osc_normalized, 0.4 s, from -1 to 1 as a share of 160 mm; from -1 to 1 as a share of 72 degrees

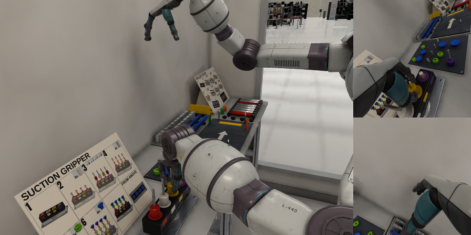R 836 -53 582, 0 0 -100, 100 0 0, 119, tips 21 -14 152, 30 130 154, 6 130 155. L 625 331 114, 0 1 -100, -78 63 1, 21, tips 22 -38 153, 34 -79 155, 8 -79 153. Base. Camera 261 1032 670, 40 -84 -36, -91 -42 -4

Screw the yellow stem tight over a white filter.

[0.000, 0.000, 0.000, 0.000, 0.000, 0.000, -1.00, 0.000, 0.000, 0.000, 0.000, 0.000, 0.000, 0.000, 0.000, 0.000, 0.001, 0.003, 0.000, -0.004, -0.004, -0.366, 0.86, -0.016, 0.173, 0.061, 0.014, -0.095, 0.029, 0.001, -0.063, 0.026, 0.000, 0.000, 0.000]
